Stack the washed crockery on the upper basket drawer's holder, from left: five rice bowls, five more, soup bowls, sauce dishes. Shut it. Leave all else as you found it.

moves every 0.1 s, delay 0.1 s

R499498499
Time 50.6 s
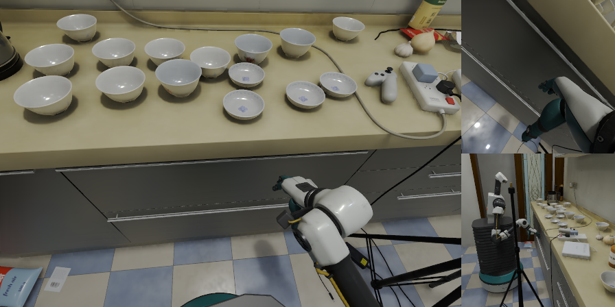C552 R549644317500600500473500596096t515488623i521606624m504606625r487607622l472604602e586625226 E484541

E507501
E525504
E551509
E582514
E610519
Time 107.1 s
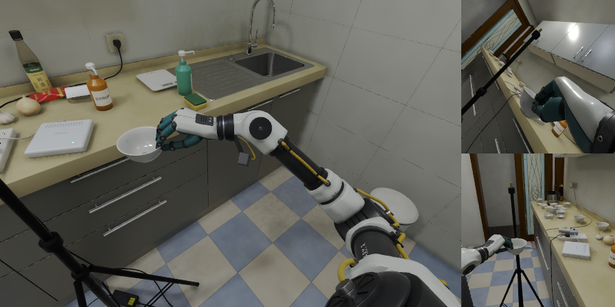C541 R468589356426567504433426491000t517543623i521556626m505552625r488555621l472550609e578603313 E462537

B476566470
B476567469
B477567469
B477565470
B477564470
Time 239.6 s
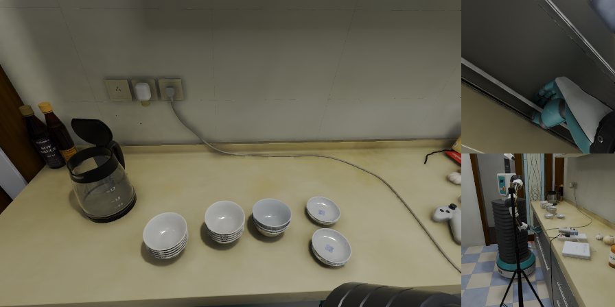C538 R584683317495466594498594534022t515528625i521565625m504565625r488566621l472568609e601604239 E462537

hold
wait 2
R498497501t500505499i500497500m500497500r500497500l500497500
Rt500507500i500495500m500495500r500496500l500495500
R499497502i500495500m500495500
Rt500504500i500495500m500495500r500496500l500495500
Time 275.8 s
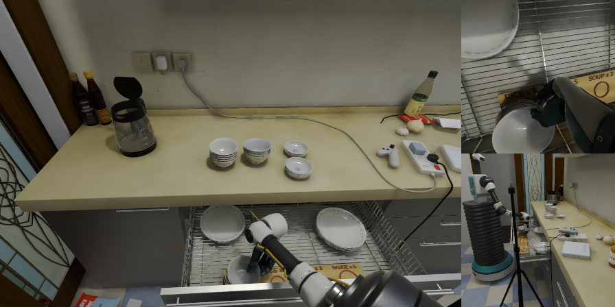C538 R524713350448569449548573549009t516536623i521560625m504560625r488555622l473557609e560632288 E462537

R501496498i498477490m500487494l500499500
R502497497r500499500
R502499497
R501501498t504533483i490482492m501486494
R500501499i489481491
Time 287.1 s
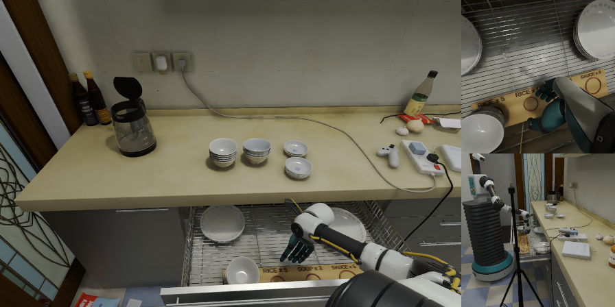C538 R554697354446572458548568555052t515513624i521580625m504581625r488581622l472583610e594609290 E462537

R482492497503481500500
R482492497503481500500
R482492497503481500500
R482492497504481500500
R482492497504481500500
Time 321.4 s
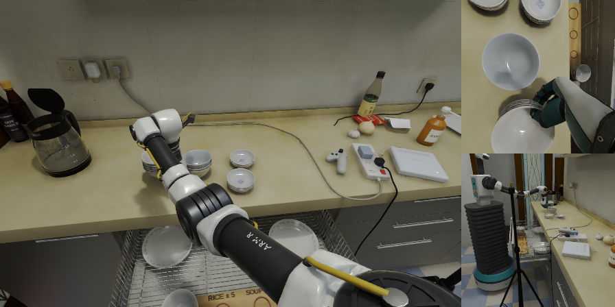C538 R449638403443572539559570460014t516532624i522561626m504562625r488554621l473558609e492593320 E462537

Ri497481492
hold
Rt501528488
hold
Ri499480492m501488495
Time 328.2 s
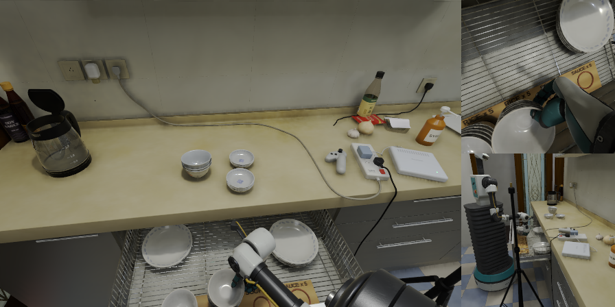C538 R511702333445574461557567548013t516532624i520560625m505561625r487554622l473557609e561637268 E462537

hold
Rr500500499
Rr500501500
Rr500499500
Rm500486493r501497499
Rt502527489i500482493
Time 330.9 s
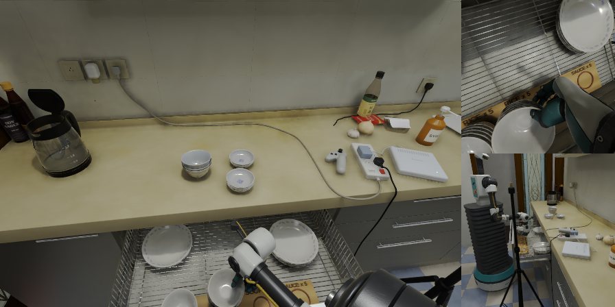C538 R511702333445574461557567548013t516532624i523560625m504561625r488554621l473557609e561637268 E462537

hold
Rm500487494
hold
hold
hold
hold
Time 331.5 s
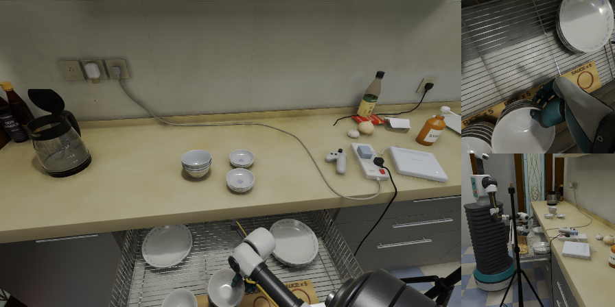C538 R511702333445574461557567548012t516532624i523560625m503560624r488554621l473557609e561637268 E462537

Ri496481492
hold
hold
Ri500481492
Rt501527488m502489495
hold
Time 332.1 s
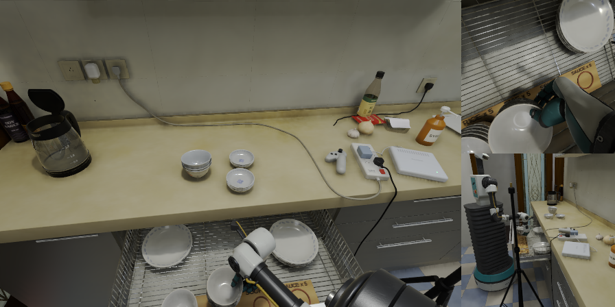C538 R511702333445574461557567548012t517532624i518561625m502559624r488552620l473557609e561637268 E462537

Rt500527488
hold
R500498499t499526489i501482493m502490495
R499503496t499524490i501483493
R498508493t498522492i500483494m501491496r500501500
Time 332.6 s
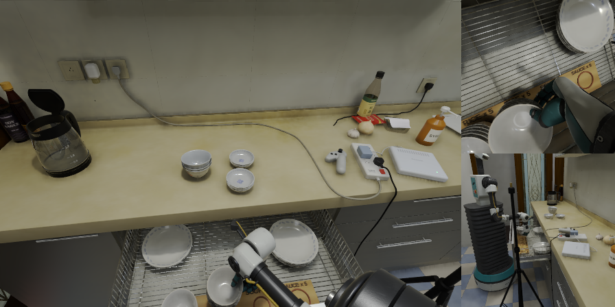C538 R511702333445574461557567548012t517532624i519561625m503559624r488552620l473557609e561637268 E462537

R497511492t498521492i499484494
R497510493t498520492r500499500
R497509493t499520493i500485494r500499500
R497507494t499519493
R498505495r500501500
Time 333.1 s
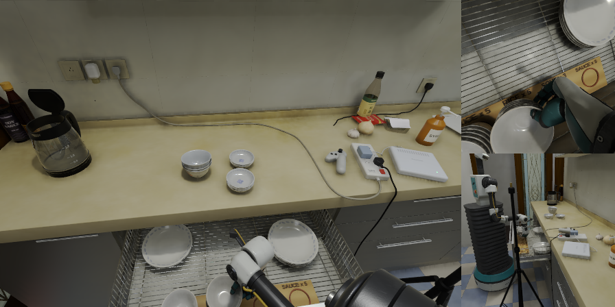C538 R510708330445574461557567548013t515532624i520561625m503560624r488553621l473557609e558638265 E462537

R499502497
Rt499519493r500499500
Ri500486495m501491496
hold
Rr500501500
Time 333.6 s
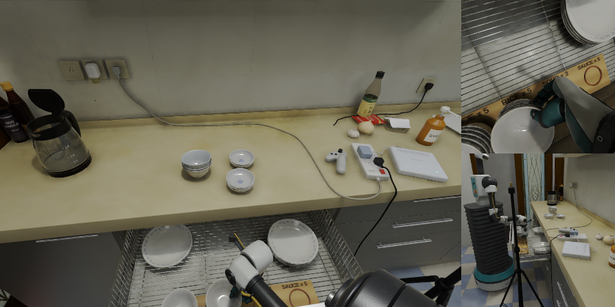C538 R509710328445574461557567548013t515532624i520561625m503560624r488553621l473557609e557638264 E462537

hold
Rt499518494
Rr500498499
hold
hold
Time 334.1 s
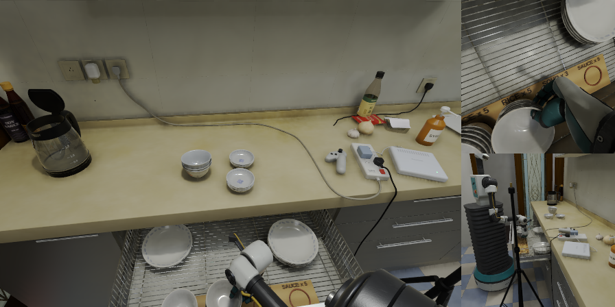C538 R509710328445574461557567548013t515532624i520561625m503560624r487553621l473557609e557638264 E462537

hold
Rt500519493
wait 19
Rt501518494
hold
hold
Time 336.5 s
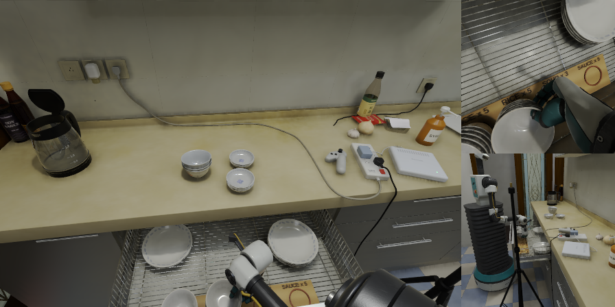C538 R509710328445574461557567548013t515532624i520561625m503560624r487553621l473557609e557638264 E462537

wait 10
Rm501492497
Rt500518494
hold
hold
Rt500518493
hold
hold
hold
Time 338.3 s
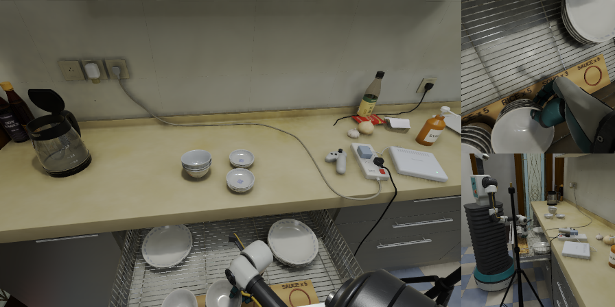C538 R509710328445574461557567548013t515532624i520561625m504560625r487553621l473557609e557638264 E462537

Rt500518494
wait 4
R500502499496500505500
R501506498493500510500
R502507499492500511500
R502505499493500509500r501498499
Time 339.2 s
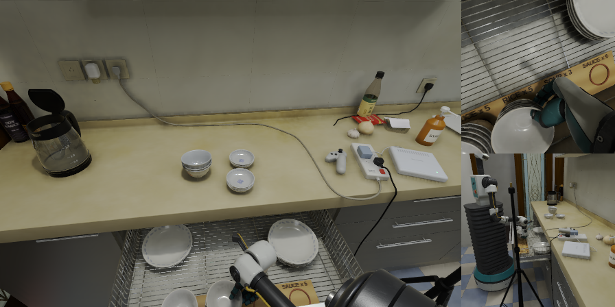C538 R509712328439567457551574543013t515532624i520561625m504560625r487553621l473557609e559637266 E462537

R501503500495501507500
R501502499496501505500
R500502499498500503500
R500503500
R501501501499500501500
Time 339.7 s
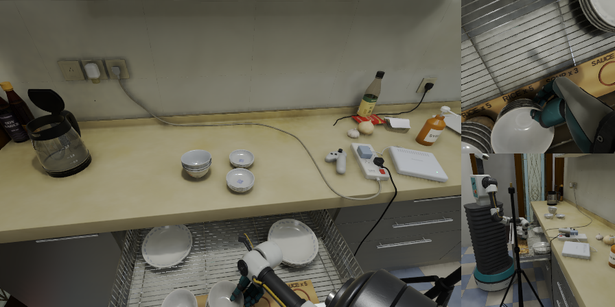C538 R510715327434558453545581538013t515532624i520561625m504560625r488553620l473557609e561636270 E462537

R503499503
R505499504500500500500
R505498503502500498500
R501496500504500495500
R496494497506500492500t500521493i500485495m501491497r500499500l500497500
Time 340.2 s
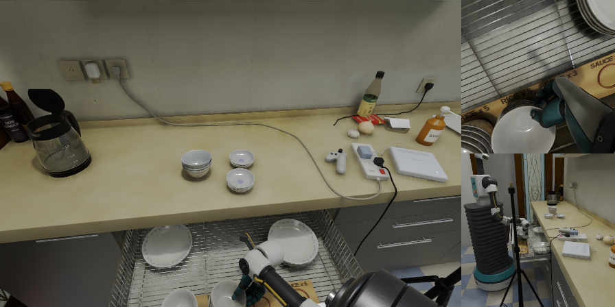C538 R511716329435560453546580539012t515532624i520559625m504559624r488553620l473557609e562636271 E462537

R494494495506500492500
R494495495505500493500
R496497497503500496500t501522492r500499499
R498498498i499487495
hold
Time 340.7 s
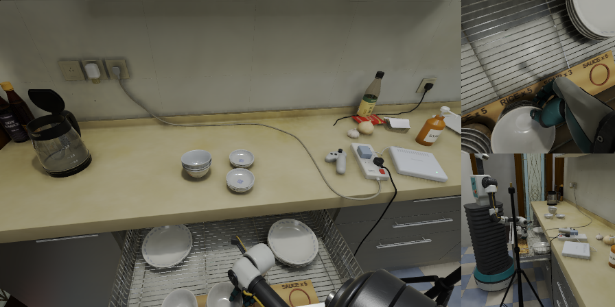C538 R510715328443571459555570546012t515531624i522558625m504558625r488552620l473555609e557638265 E462537

hold
Rr500500501
Rr500500501
Rr500499500
Rr500498499
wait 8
Rt501521493
Rt500510497i499494498m500496498r500499500
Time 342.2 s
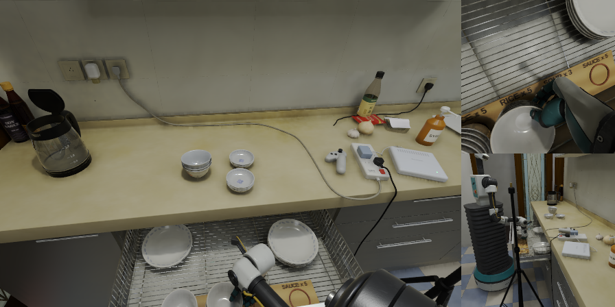C538 R510715327443571459554570546012t516531624i522559625m504559625r488552620l473555609e557638265 E462537

Rt500499500i500501500m500501500r500501500
Rt500498500i500502500m500503500r500503500l500503500
Rt500496500i500503500m500505500r500505500l500505500
Rt499490499i500512499m500511500r500514500l499516500
Rt499488499i500514499m500512500r500513501l499513501
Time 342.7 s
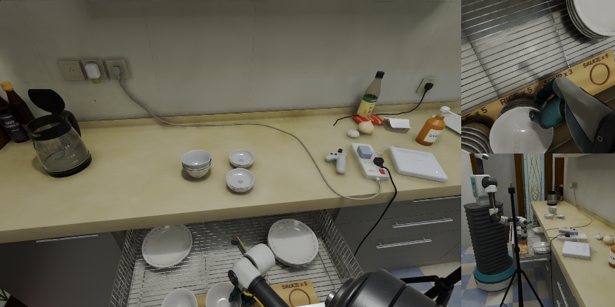C538 R509714327442571459554571546020t516527624i521563626m504563625r488556620l473558609e557638265 E462537

Ri500511499r500515501l500510501
Rt500498500i500503500l500508500
Rt500502501
Rr500502500
Rr500501500
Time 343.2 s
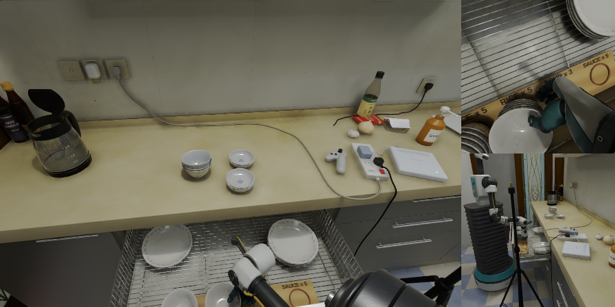C538 R510714327442571459554571546040t515519624i522574625m504573625r488573621l472575609e557638265 E462537

Rt500501500
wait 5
R499499500
R498499501
hold
hold
R500499500t500498500i499501500m500502500r500502500l500502500
R502498501t500496500i499504500m500504500r500504500l500504500
R503496502r500504500
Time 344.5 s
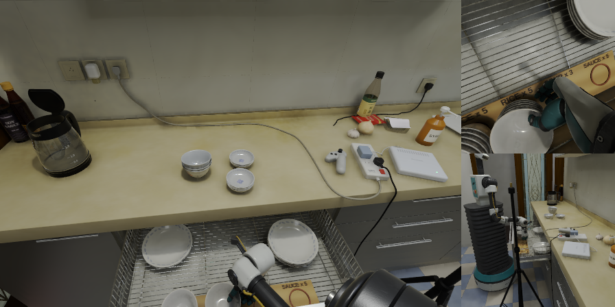C538 R509715328442571459554571545039t515520624i521574625m504574625r487574621l472576609e557638265 E462537

R503492502i500502500
R502487502
R501477502
R501467501
R500458500
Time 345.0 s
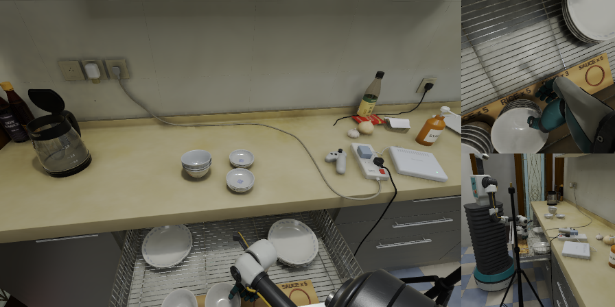C538 R511709329442571459554571545045t515516624i521577625m504577625r487578621l472580609e560637266 E462537

R498454500500499500500
R492454506503495502500
R487457512505491503500
R483459515507486504500
R482461516508484504500
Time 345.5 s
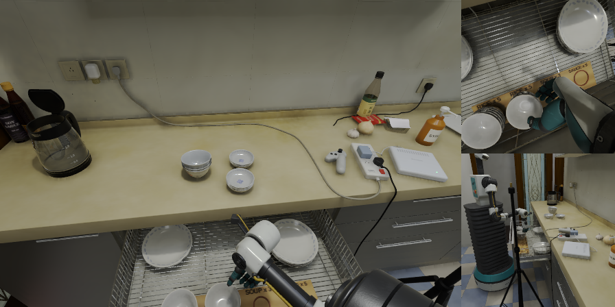C538 R509687331444571459550569552046t515516624i521577625m504577625r487578621l472580609e567634269 E462537

R482463516509483504500
R484467514509483503500
R485469512509482503500
R486471512508482502500
R488472512508482502500
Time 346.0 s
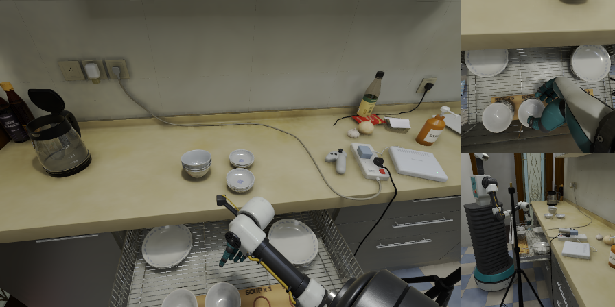C538 R501669339453575454526562574046t515516624i521577625m504577625r487578621l472580609e565634278 E462537

R489473511509483501500
R490475511509482500500
R490477511509483500500
R491479511509483500500
R492479511509482499500
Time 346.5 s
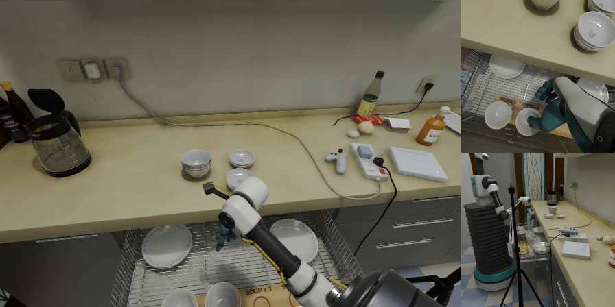C538 R496657345467582453499549587046t515516624i521577625m504577625r487578621l472580609e560633286 E462537

R493480511509482498500
R493481512509483498500
R494482512509483498500
R495483512508483498500
R495483513509482497500
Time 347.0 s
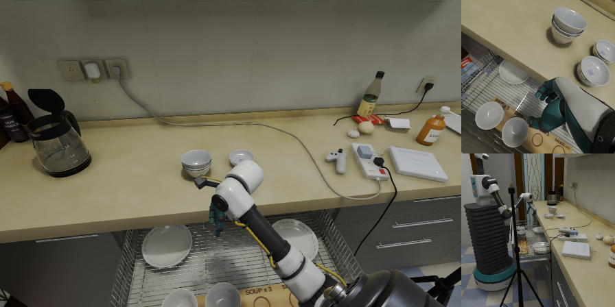C538 R493646352485590460469534589046t515516624i521577625m504577625r487578621l472580609e553631295 E462537

R495484513509483497500
R495485513508483496500
R496486513508483496500
R496486514509482496500
R496487514508483496500
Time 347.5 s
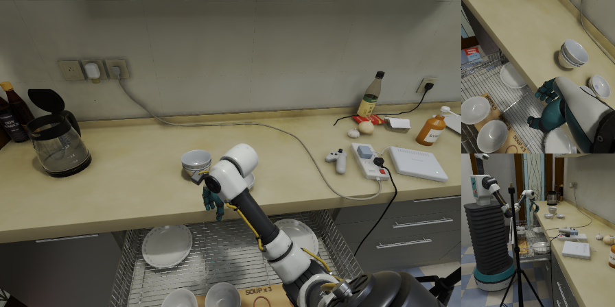C538 R492640359500596471446525581046t515516624i521577625m504577625r487578621l472580609e546630300 E462537

R496486515508483495500
R496487515508483495500
R496488514508482495500
R496489515507482494500
R496489515507482494500
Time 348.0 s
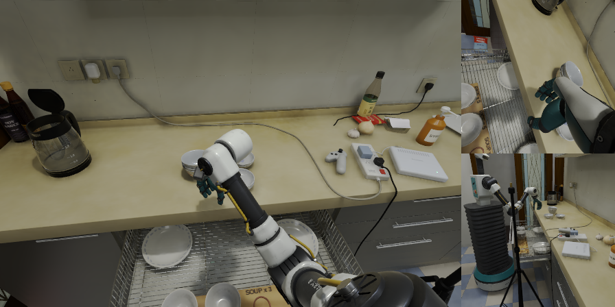C538 R491634368515598487425520563046t515516624i521577625m504577625r487578621l472580609e539627306 E462537

R496489515507483494500
R496490514507483494500
R495490514506482494500
R495490514506482494500
R495491515506483493500
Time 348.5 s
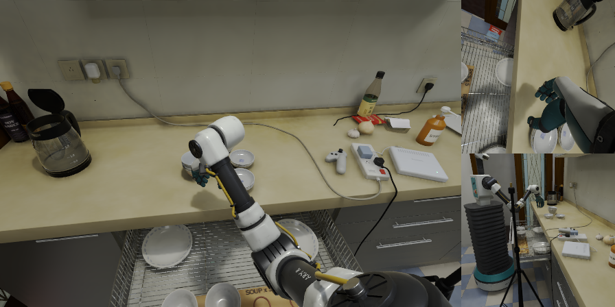C538 R489629378528596507410524536046t515516624i521577625m504577625r487578621l472580609e528621313 E462537

R495492514505482493500
R494492513504482493500
R494492513505482493500
R493493512505482493500
R493493511504482493500
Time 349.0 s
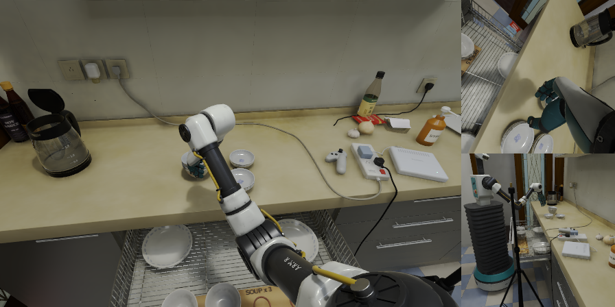C538 R487626387534590526406533508046t515516624i521577625m504577625r487578621l472580609e519616317 E462537

R493493511503482493500
R493493511503482493500
R492494510503482492500
R492495509502482492500
R491495508502482493500
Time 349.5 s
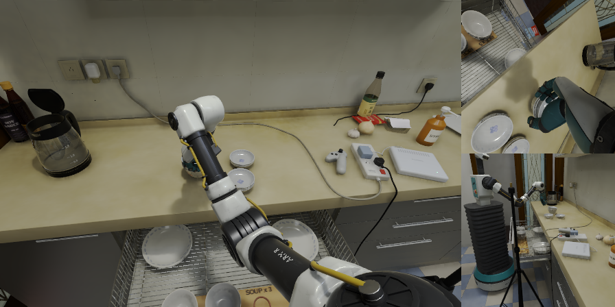C538 R484623393535585540412545483046t515516624i521577625m504577625r487578621l472580609e512610319 E462537

R491495508502482493500
R491496507502482492500
R491497506501482492500
R491497505500482492500
R491497504500482492500
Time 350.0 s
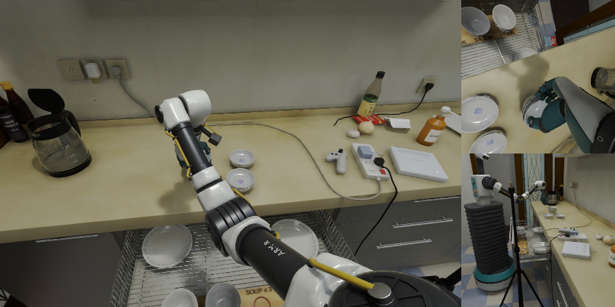C538 R479622398531579553429556458046t515516624i521577625m504577625r487578621l472580609e505604321 E462537

R491498504500482492500
R492499503500482492500
R492499502499482491500
R492500501499483491500
R492501502499484492500
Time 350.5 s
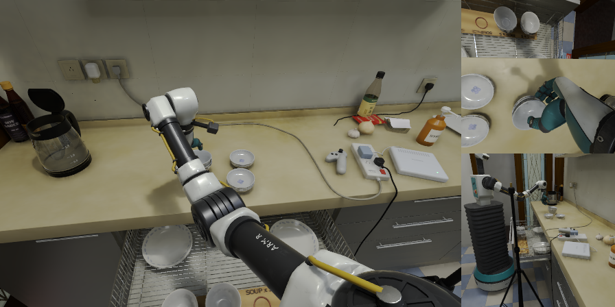C538 R474622401524575561455565438046t515516624i521577625m504577625r487578621l472580609e498597322 E462537

R492505502499486492500
R493506503499489493500
R495505502499494496500
hold
R500499499500499499500
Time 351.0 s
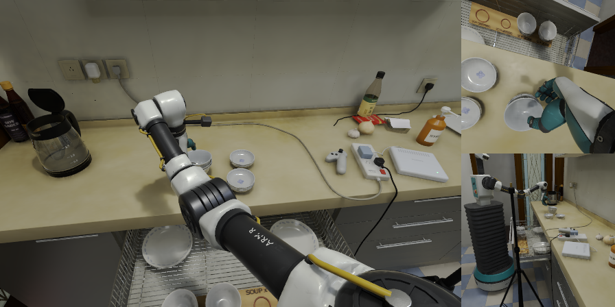C538 R471625404519574564479567429046t515516624i521577625m504577625r487578621l472580609e493591322 E462537

R500498498
R499498498500500500500
hold
R500501499
R500517499
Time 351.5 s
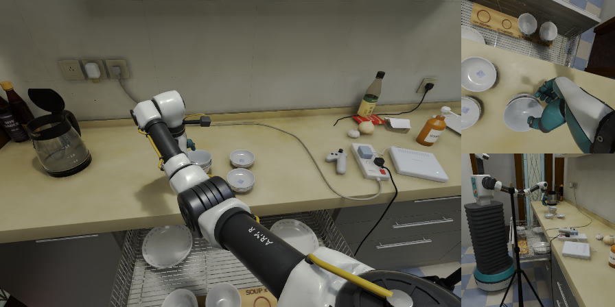C538 R470625404519574564479567429046t515516624i521577625m504577625r487578621l472580609e493590323 E462537

R499534500
R499539500500500501500
R499533500
R500526499
R499518499
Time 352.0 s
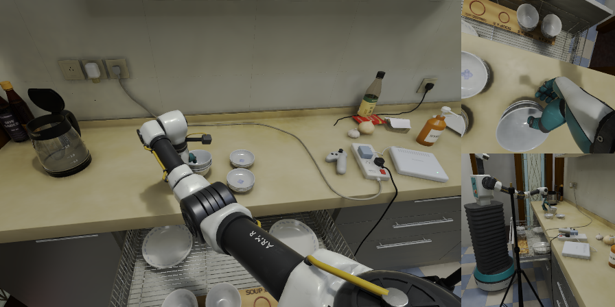C538 R470643404519574564479567429046t515516624i521577625m504577625r487578621l472580609e494594321 E462537

R500512503
R502508506
R502503505
R501500501
hold
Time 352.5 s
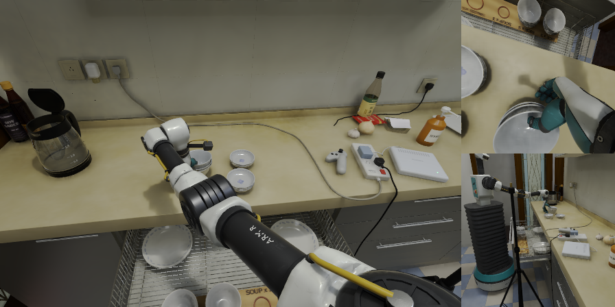C538 R470648407519574564479567429046t515516624i521577625m504577625r487578621l472580609e494590323 E462537

hold
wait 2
R500498497
R501497496
hold
hold
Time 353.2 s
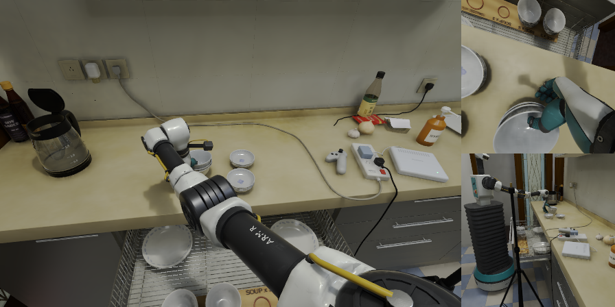C538 R470648407519574564479567429046t515516624i521577625m504577625r487578621l472580609e494591323 E462537

hold
R500498499t500506500i500496500m500496500r500495500l500496500
R500498500
Ri500496500m500496500r500495500l500496500
Rt500504500i500496500m500496500r500495500l500496500
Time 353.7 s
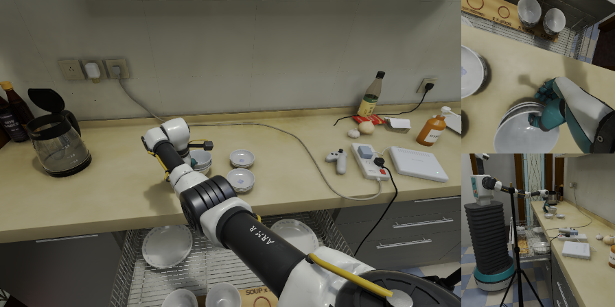C538 R470648407519574564479567429036t515522624i521573625m504573625r488573621l472576609e494590323 E462537

Rt500504500i500496500m500496500r500495500l500495500
Rt500504500i500496500m500496500r500495500
Rt500504500i500496500m500496500r500495500l500495500
Rt500504500i500496500m500496500r500495500l500495500
Rt500505500i500496500m500496500r500495500l500495500
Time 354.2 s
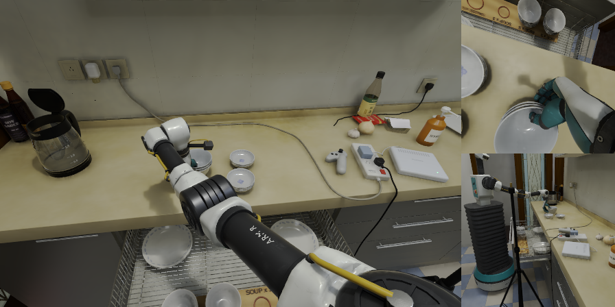C538 R470648407519574564479567429025t515527625i521567625m504567625r488565621l472569609e494590323 E462537

Rt500505500i500496500m500496500r500495500l500494500
Rt500504500i500496500m500496500r500495500l500494500
Rt500505500i500496500m500496500r500495500l500494500
Rt499505500i500496500m500496500r500495500l500494500
Rt499505500i500496500m500496500r500495500l500494500
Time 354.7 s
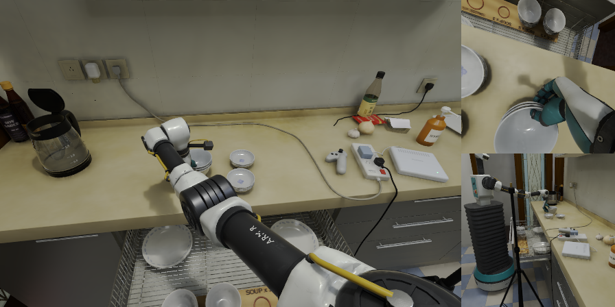C538 R470648407519574564479567429013t516533625i521562625m504562625r487558621l472560609e494590323 E462537

Rt500505500i501500500m500501500r500495500l500494500
Rt501506498i500497499m500499499r500501500l500501500
Rt502515494i500492497m500496498r500502500l500502500
Rt503523489i499486495m500492497
Rt503525488i499485494m500492497
